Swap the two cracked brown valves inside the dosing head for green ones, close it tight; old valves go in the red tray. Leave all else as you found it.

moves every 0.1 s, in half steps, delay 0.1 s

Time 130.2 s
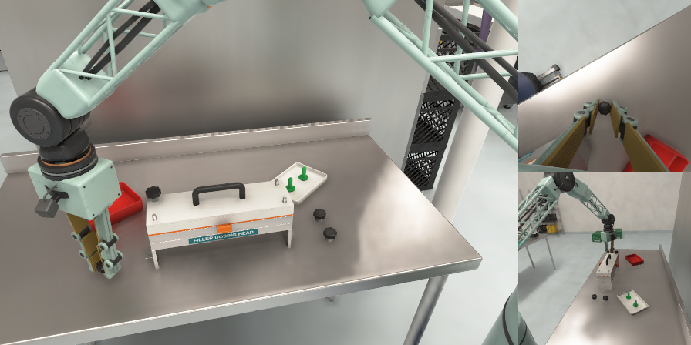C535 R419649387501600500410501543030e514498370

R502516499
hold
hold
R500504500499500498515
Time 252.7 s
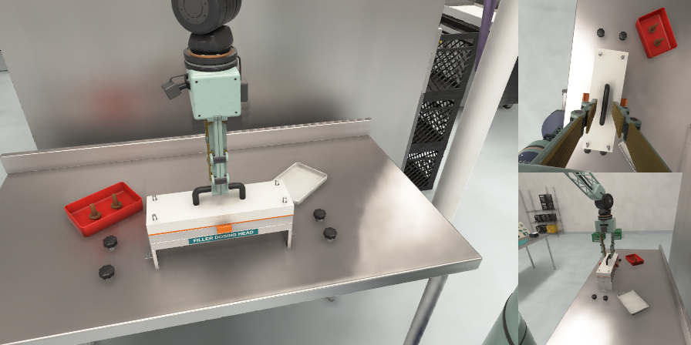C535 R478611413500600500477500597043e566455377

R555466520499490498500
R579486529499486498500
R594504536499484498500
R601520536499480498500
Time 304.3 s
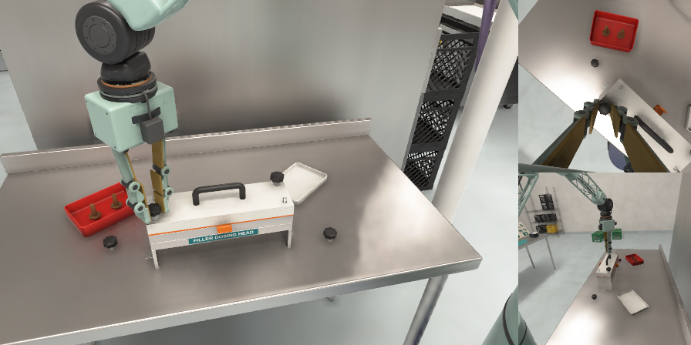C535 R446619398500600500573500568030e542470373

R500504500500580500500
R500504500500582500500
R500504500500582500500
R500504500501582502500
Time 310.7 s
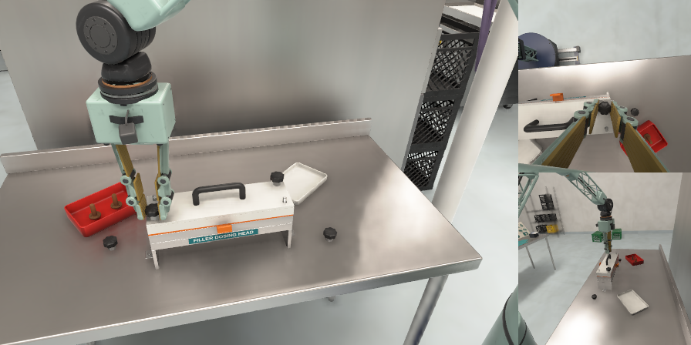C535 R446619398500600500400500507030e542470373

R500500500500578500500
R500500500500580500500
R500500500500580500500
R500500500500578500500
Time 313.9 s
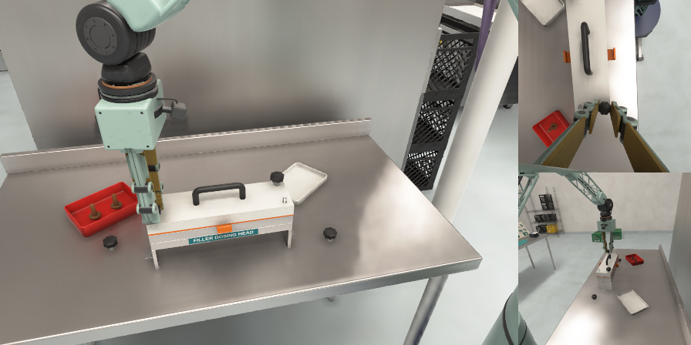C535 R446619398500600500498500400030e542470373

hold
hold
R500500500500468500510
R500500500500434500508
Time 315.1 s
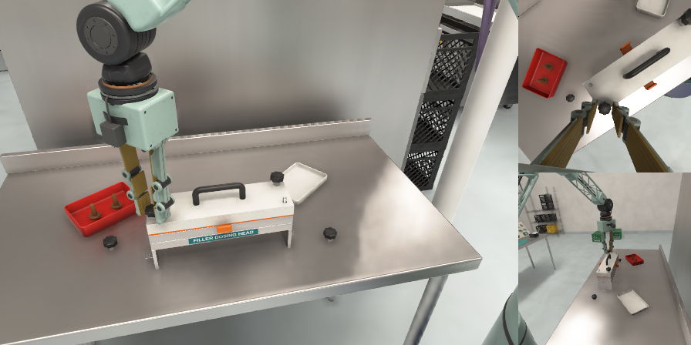C535 R446619398500600500591500458038e542470373

R500500500500422500500
R500500500500422500500
R500500500500422500500
R500500500500422500500
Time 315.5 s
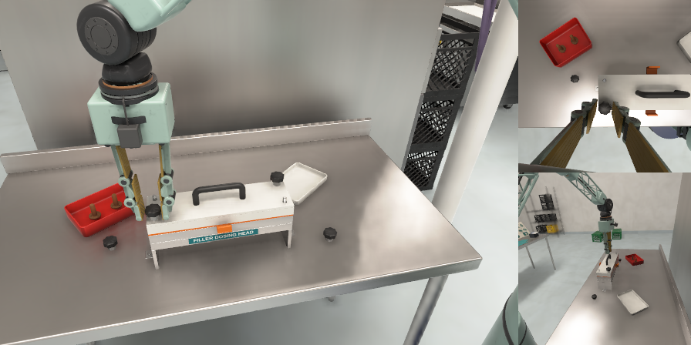C535 R446619398500600500599500515038e542470373

R500500500500420500500
R500500500500420500500
R500500500500422500500
R500500500500422500500
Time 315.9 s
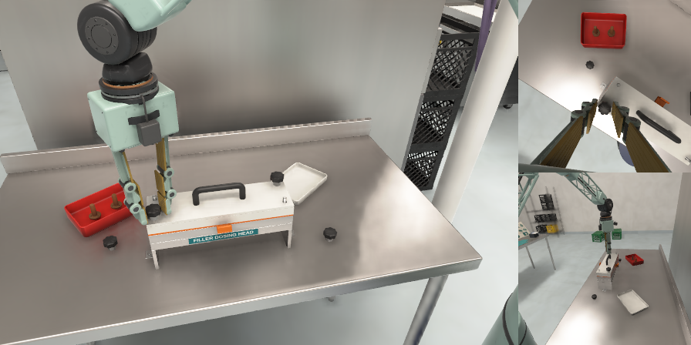C535 R446619398500600500574500568038e542470373

R500500500500422500500
R500500500502422499500
R500500500502422499500
R500500500500422500500
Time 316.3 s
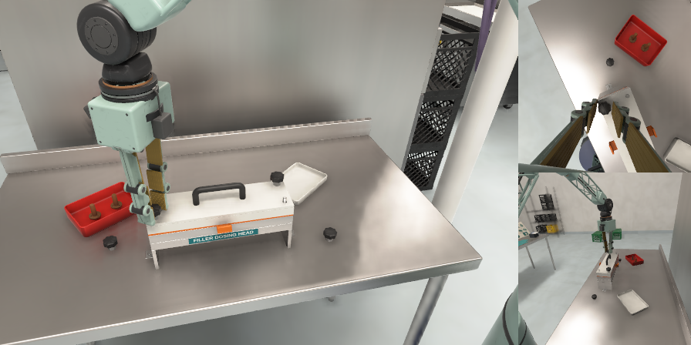C535 R446619398500600500524500597038e542470373

R500500500500422500500
R500500500500422500500
R500500500500422500500
R499500503500422500500
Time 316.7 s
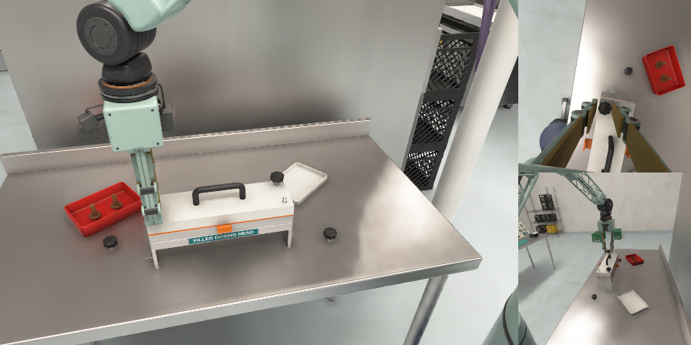C535 R446619398500600500466500594038e542470373

R500500500500422500500
R500500500500422500500
R500500500500422500500
R500500500500422500500
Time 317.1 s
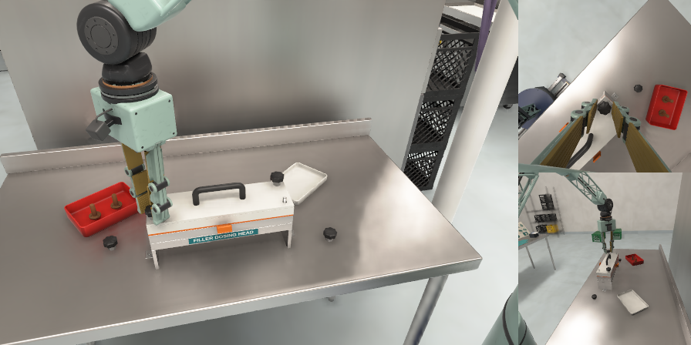C535 R446619398500600500420500560038e542470373

R500502500500422500500
R500500500500422500500
R500500500500422500500
R500500500500420500500
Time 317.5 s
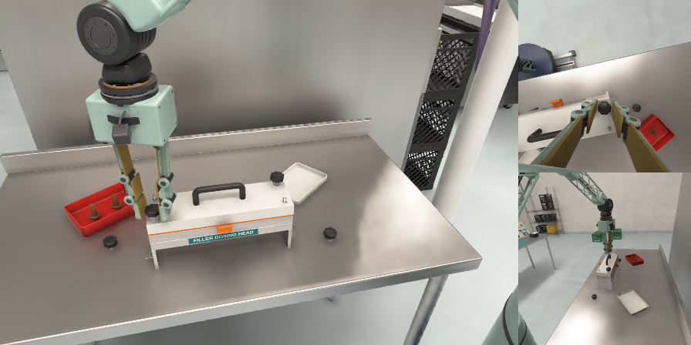C535 R446620398500600500400500506038e542470373

R500500500500422500500
R500500500500422500500
R500500500500422500500
R500500500500432500462
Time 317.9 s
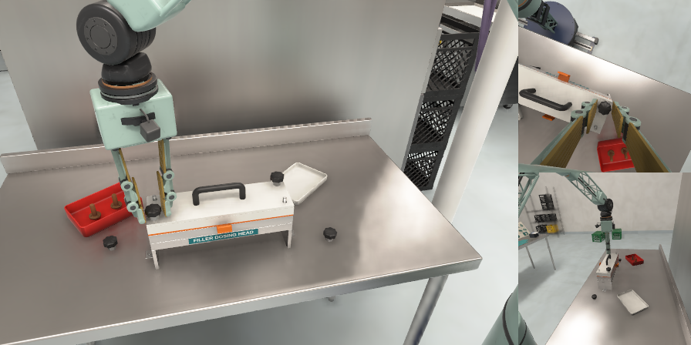C535 R446619398500600500414500449038e542470373

R500500500500486500500
R500500500500546500500
R500500500500576500500
R500500500500580500500
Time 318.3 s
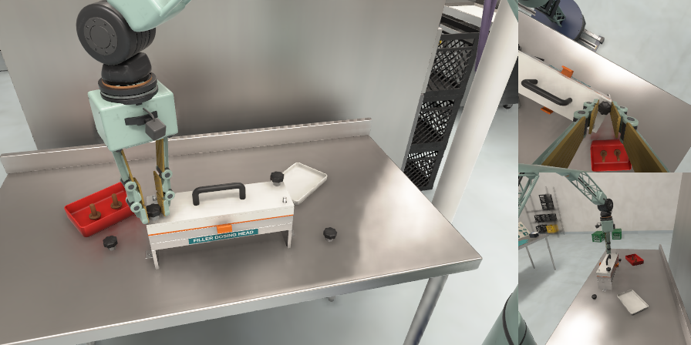C535 R446620398500600500413500451030e542470373

R500500500500580500500
R500500500500580500500
R500500500500580500500
R500500500500578500500
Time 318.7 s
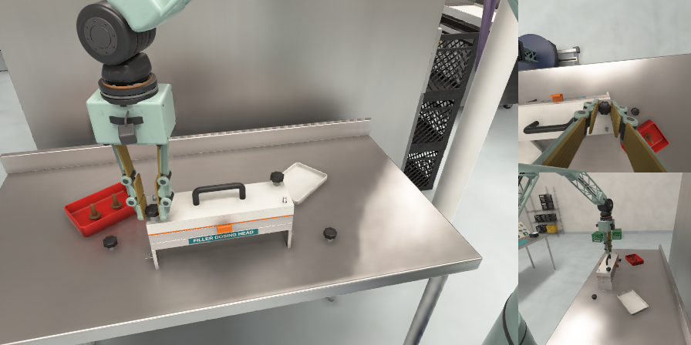C535 R446620398500600500400500508030e542470373

R500500500500578500500
R500500500500578500500
R500500500500578500500
R500500500500578500500
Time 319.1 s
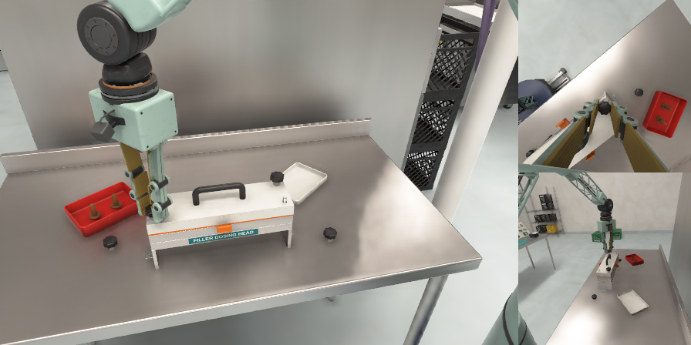C535 R446620398500600500421500562030e542470373

R500500500500580500500
R500500500500580500500
R500500500500578500500
R500500500500578500500
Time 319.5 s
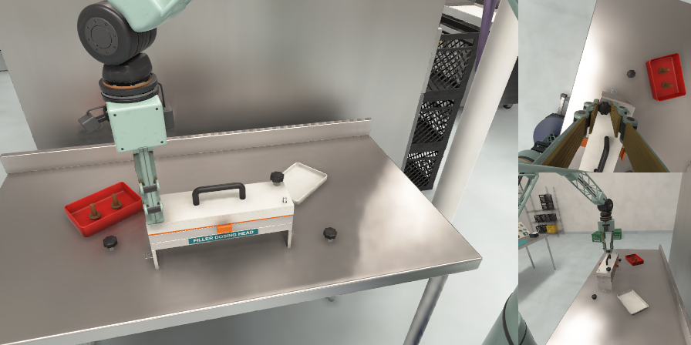C535 R446620398500600500469500595030e542470373

R498500501500578500500
R498500501500578500500
R500500500500578500500
R500500500500580500500
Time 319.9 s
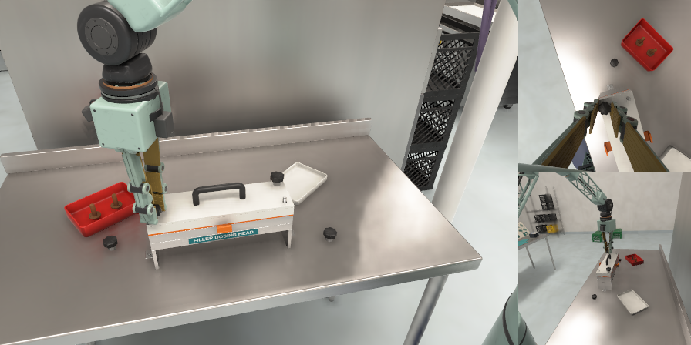C535 R446620398500600500527500596030e542470373

R500500500500580500500
R498500501500578500500
R498500501500578500500
R498500501500578500500
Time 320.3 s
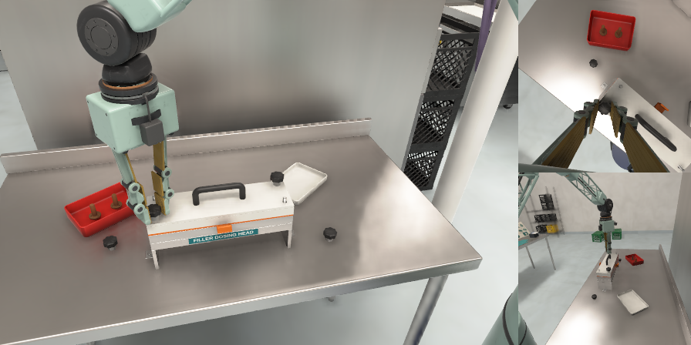C535 R446620398500600500576500566030e542470373

R500500500500578500500
R500500500500578500500
R500500500500580500500
R500500500500578500500
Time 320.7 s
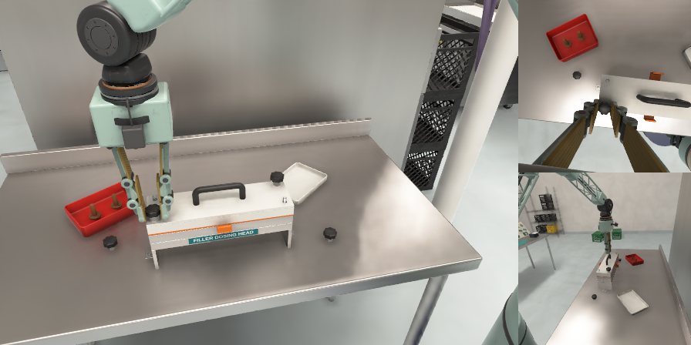C535 R446620398500600500599500513030e542470373

R500500500500578500500
R500500500500580500500
R500500500500578500500
R500500500500578500500
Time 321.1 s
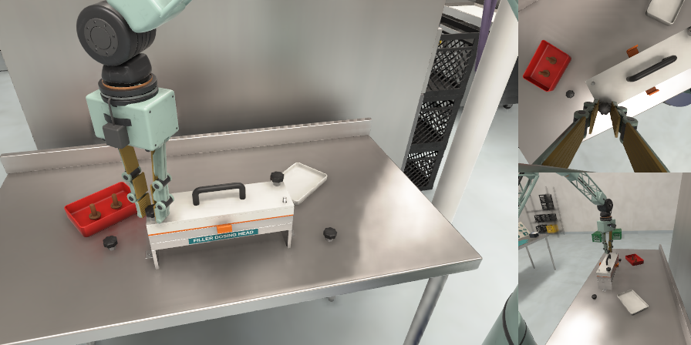C535 R446620398500600500589500455030e542470373

R500500500500578500500
R500500500500580500500
R500500500500578500500
R500500500500578500500
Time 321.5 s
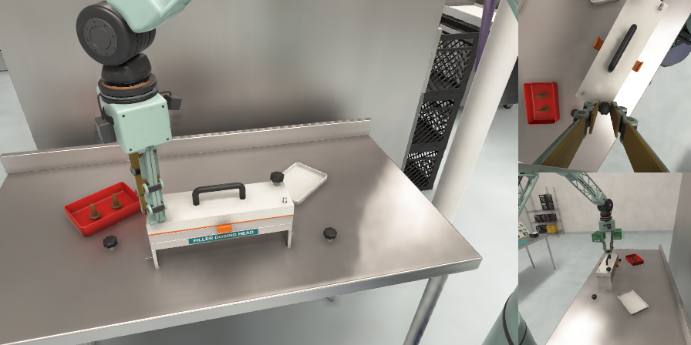C535 R446620398500600500550500413030e542470373

R500500500500578500500
R500500500500574500500
R500500500500546500500
R500500500500516500500
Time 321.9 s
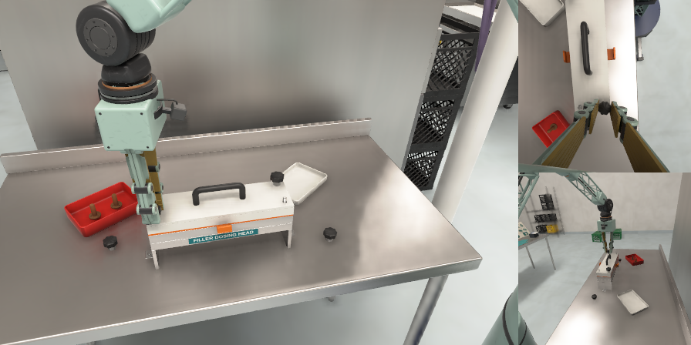C535 R446620398500600500498500400030e541470373

hold
hold
R500500500500466500510
R500500500500434500508
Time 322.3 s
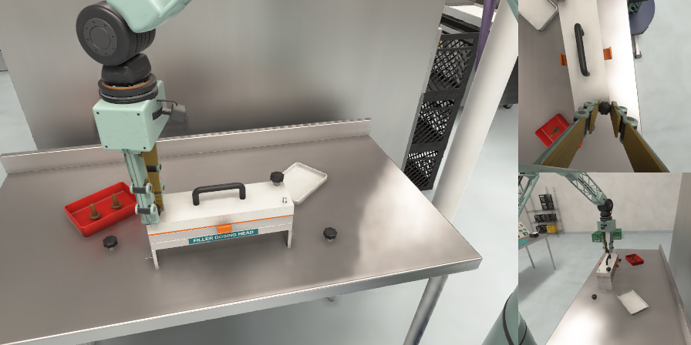C535 R446620398500600500498500400030e541470373

R500500500500420500500
R500500500500418500500
R500500500500418500500
R500500500500418500500
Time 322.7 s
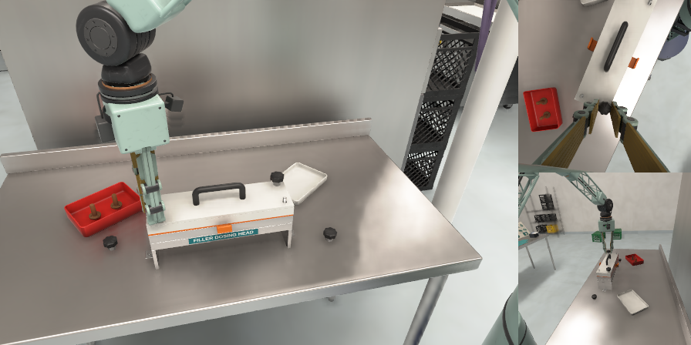C535 R446620398500600500554500416035e541470373

R500500500500420500500
R500500500500420500500
R500500500500418500500
R500500500500418500500
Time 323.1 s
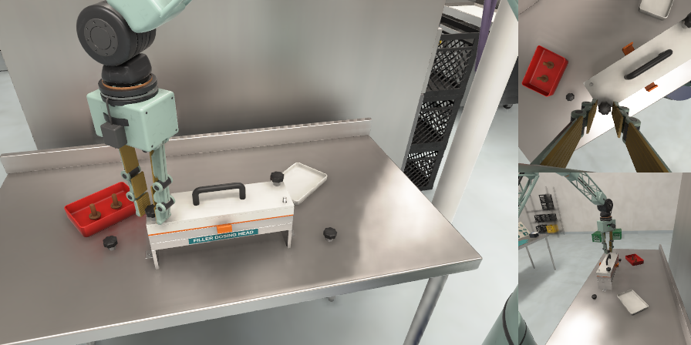C535 R446620398500600500592500461038e542470373

R500500500500420500500
R500500500500420500500
R500500500500420500500
R500500500500420500500
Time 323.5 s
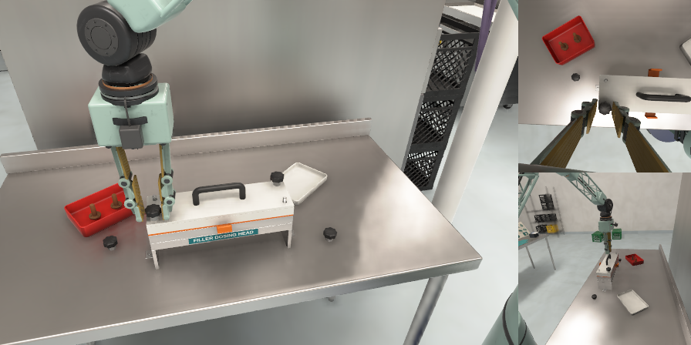C535 R446620398500600500598500521038e542470373

R500500500500420500500
R500500500500418500500
R500500500500418500500
R500500500500420500500
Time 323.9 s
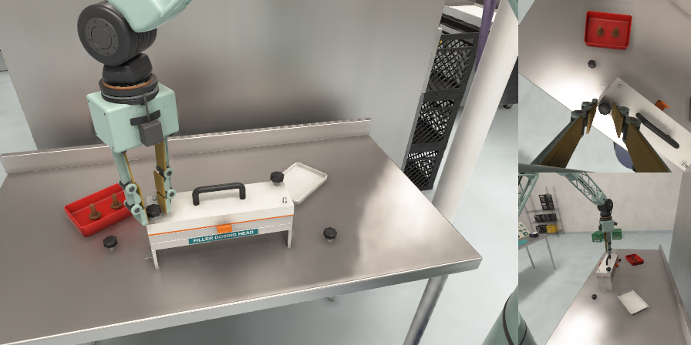C535 R446620398500600500569500573038e542470373

R500500500500420500500
R500500500502418499500
R500500500502418499500
R500500500500420500500
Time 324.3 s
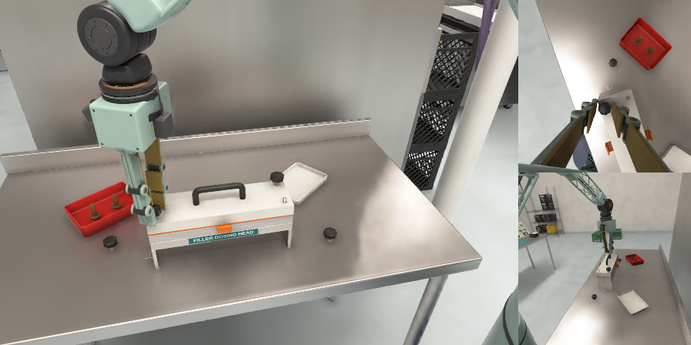C535 R446620398500600500515500599038e542470373

R501500502500420500500
R500500500500420500500
R499500498500420500500
R500500500500420500500
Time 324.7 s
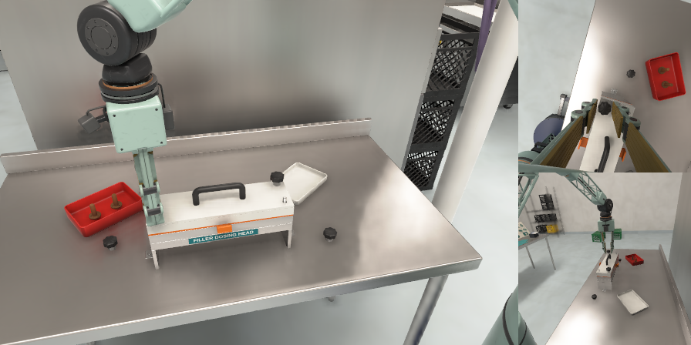C535 R446620398500600500456500590038e542470373

R500500500500420500500
R500500500500418500500
R500500500500420500500
R500500500500420500500
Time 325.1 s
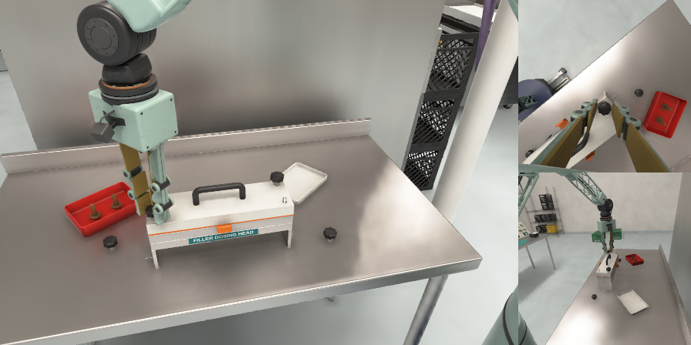C535 R446620398500600500413500549038e542470373

R500500500500420500500
R500500500500420500500
R500500500500418500500
R500500500500418500500
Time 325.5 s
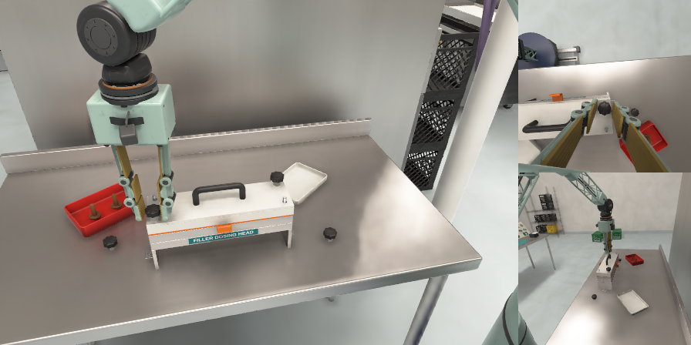C535 R446620398500600500400500492038e542470373

R500500500500420500500
R500500500500432500462
R500500500500486500500
R500500500500546500500
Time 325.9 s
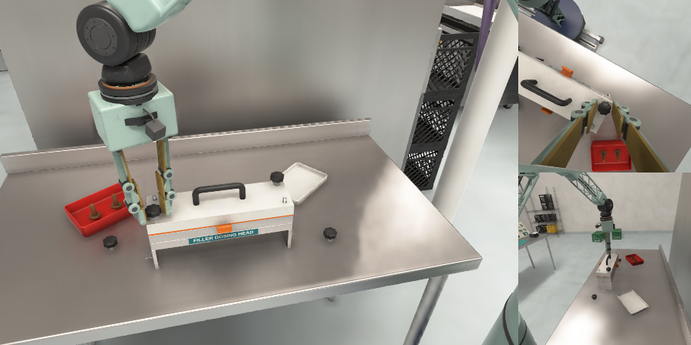C535 R446620398500600500418500443038e542470373

R500500500500576500500
R500500500500584500500
R500500500500584500500
R500500500500582500500
